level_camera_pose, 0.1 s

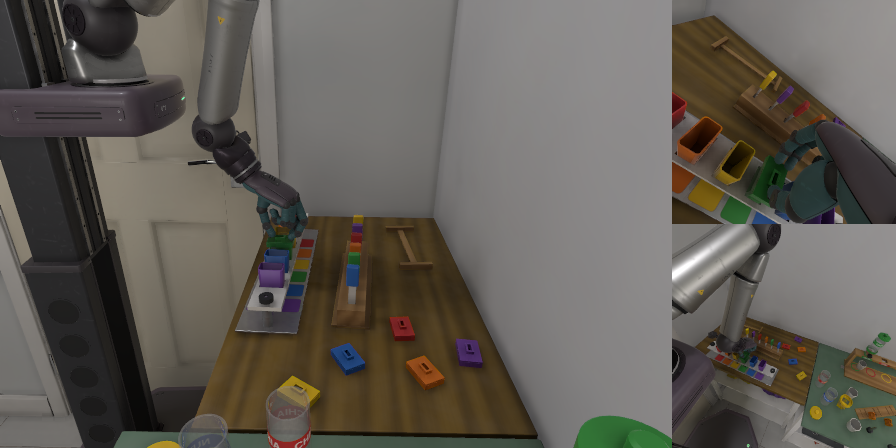R -107 380 782, -1 100 0, 100 1 -4, 26, tips 15 27 124, 23 68 125, 6 68 125, -10 40 66, -21 39 59. Camera 493, 0 42 91, 100 -1 0
R473595446499600500600501496026t500500500i500500500m500500500r500500500l500500500

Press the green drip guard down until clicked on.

R473595446499600500600501496021t500506499i500498500m500496499r500501499l500499499
